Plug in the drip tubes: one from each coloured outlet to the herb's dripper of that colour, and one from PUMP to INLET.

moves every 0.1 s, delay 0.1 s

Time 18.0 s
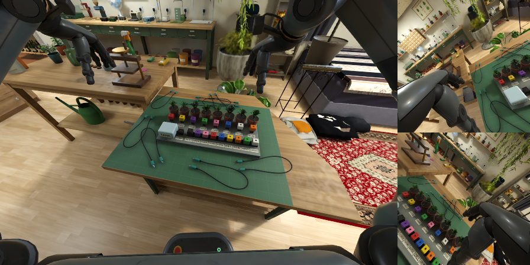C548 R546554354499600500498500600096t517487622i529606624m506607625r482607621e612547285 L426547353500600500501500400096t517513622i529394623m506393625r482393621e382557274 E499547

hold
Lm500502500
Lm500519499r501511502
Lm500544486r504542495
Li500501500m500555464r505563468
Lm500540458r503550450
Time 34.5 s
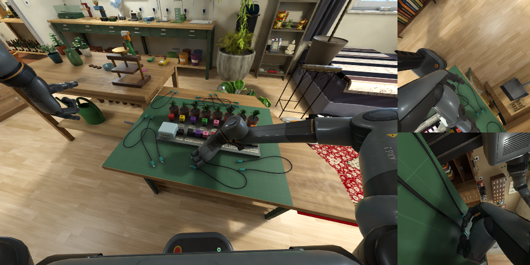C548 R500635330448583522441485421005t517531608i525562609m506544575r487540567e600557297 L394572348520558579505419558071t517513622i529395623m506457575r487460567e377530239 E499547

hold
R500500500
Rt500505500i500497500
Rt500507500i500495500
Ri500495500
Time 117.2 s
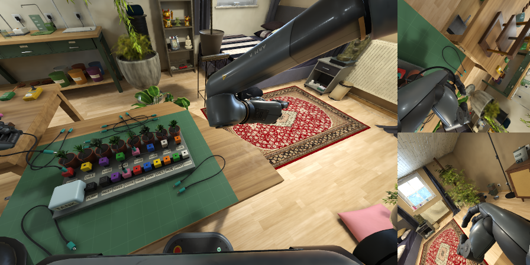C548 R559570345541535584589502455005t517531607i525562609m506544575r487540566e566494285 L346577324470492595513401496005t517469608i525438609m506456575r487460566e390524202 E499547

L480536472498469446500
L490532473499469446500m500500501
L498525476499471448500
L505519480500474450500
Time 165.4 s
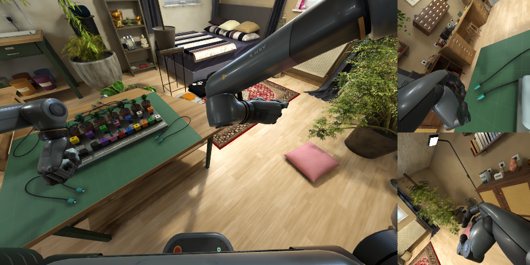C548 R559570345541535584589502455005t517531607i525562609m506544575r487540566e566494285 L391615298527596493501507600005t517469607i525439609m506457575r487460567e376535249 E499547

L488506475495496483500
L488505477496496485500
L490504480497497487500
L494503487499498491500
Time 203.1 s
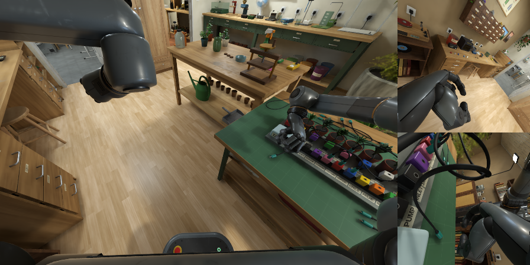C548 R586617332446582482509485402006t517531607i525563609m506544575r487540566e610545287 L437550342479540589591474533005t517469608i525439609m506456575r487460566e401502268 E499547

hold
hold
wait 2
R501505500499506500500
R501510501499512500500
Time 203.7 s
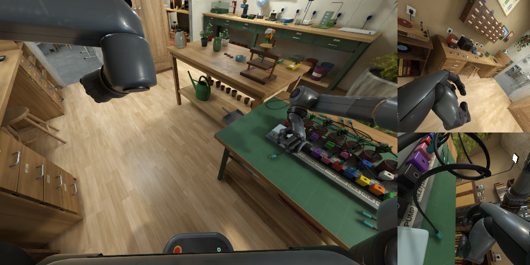C548 R586617332446582483508485402010t517528607i526565609m506544575r487540566e610546287 L438550342479540589591474533005t517469608i525439609m506456575r487460566e401502268 E499547

R501512501500514500500
R500512501500513500500
R500519500500508500500
R500526500
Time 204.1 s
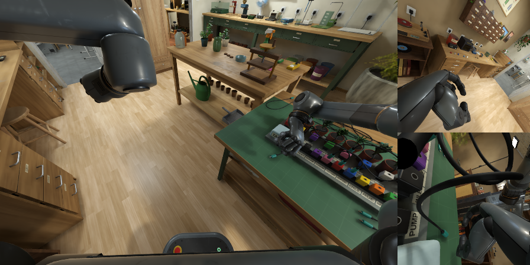C548 R586623333444582493489484402010t517528607i526565609m506544575r487540566e612549285 L437550342479540589591474533005t517469608i525439609m506456575r487460566e401502268 E499547

R499526500
R499521500
R500514500
R500510500
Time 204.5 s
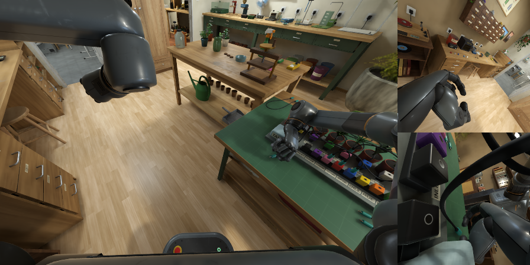C548 R586633333444582493489484402010t517528607i526565609m506544575r487540566e611554287 L437550342479540589591474533005t517469608i525439609m506456575r487460566e401502268 E499547

R500505500
hold
hold
hold
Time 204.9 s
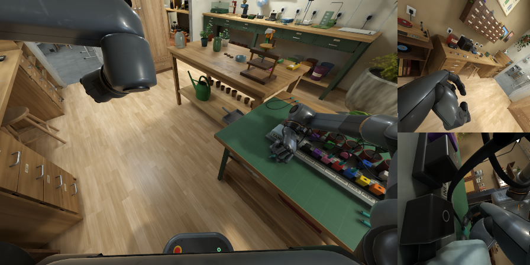C548 R586635333444582493489484402010t517528607i526565609m506544575r487540566e610555287 L437550342479540589591474533005t517469608i525439609m506456575r487460566e401502268 E499547

R500501500
R500503500
hold
hold
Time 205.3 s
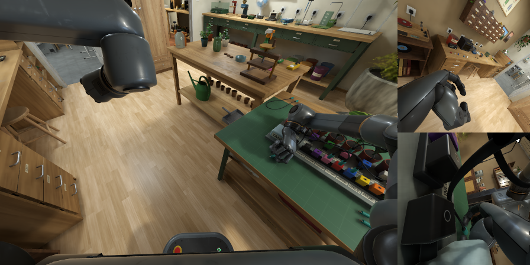C548 R586635333444582493489484402009t517529607i526565609m506544575r487540566e610555288 L438550342479540589591474533005t517469608i525439609m506456575r487460566e401502268 E499547

hold
Rt501499501
hold
hold
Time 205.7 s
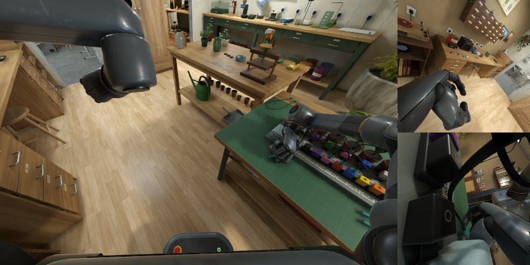C548 R586635333444582493489484402009t517529607i526565609m506544575r487540566e610555288 L438550342479540589591474533005t517469608i525439609m506456575r487460566e401502268 E499547

hold
Rt501499501
hold
Rt501503501i500497500
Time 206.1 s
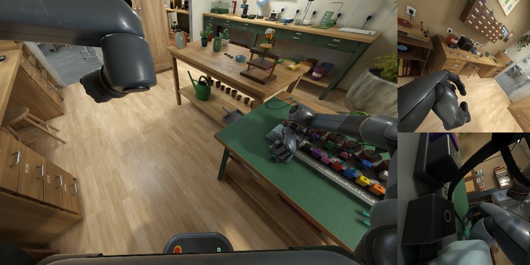C548 R586635333444583493489484402009t517529607i526565609m506544575r487540566e610555288 L438550342479540589591474533005t517469608i525439609m506456575r487460566e401502268 E499547

R498501499t500504500i499495500
R497500499t500504500
Ri499495500
Ri499496500
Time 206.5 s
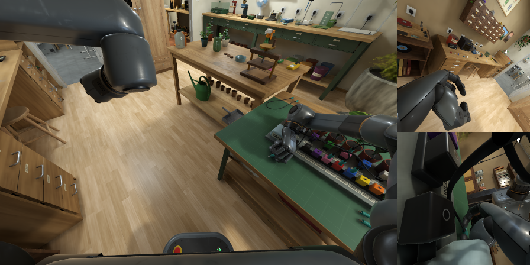C548 R586635333444583493489484402003t517532607i525560609m506544575r487540566e610555288 L438550342479540589591474533005t517469608i525439609m506456575r487460566e401502268 E499547

Rt500502500i499495500
Rt500499500i500499500
Rt501505497i499494496m500500498r500500499
Rt502512494i499489493m500500497r500500497
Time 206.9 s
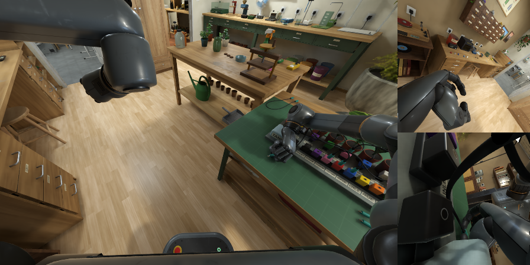C548 R586635333444582493489484402002t517532608i525557609m506544575r487540566e610555288 L438550342479540589591473533005t517469608i525439609m506456575r487460566e401502268 E499547

Rt503515493i499487492m500500497
Rt502509496i499492495m500500497r500500497
R499500499t502503499i500496497m500500497r500500497
Rm500500497r500500497
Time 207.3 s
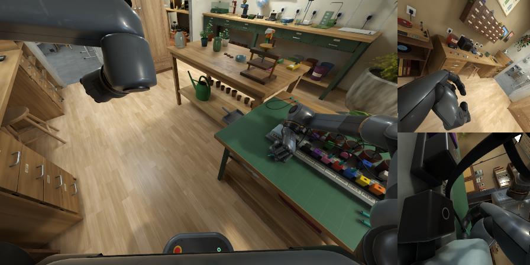C548 R586635333444582493489484402000t516535606i525556608m506544571r487540563e610555288 L438550342479540589591474533005t517469608i525439609m506456575r487460566e401502268 E499547

R500500500m500500497r500500497
Rt502506498i500493497m500500497r500500497
hold
R501497500m500500497r500501498
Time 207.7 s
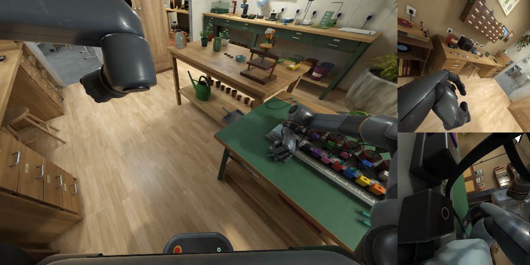C548 R585635333444582493489484402000t517534606i525556608m506544567r487540559e610555287 L438550342479540589591474533005t517469608i525439609m506456575r487460566e401502268 E499547

R503486499500499499500
R507476497501498496500
R517473495502495490500m500501498r500501499
R525474492503492486500
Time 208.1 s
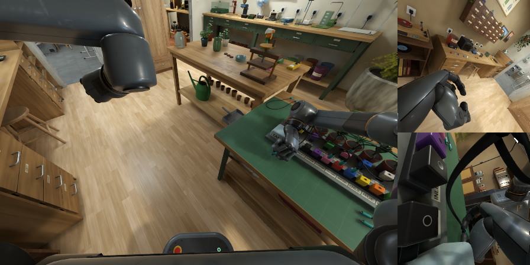C548 R588629332448585493490486401000t517534606i525556608m506544565r487541557e613548284 L437550342479540589591474533005t517469608i525439609m506456575r487460566e401502268 E499547

R529475491504491485500t502507498i500492496r500501499e506473486
R530475491504491485500t502509497i499491495
R529475491505491484500t502511496i499489494
R529476491505490484500t503512495i499488493
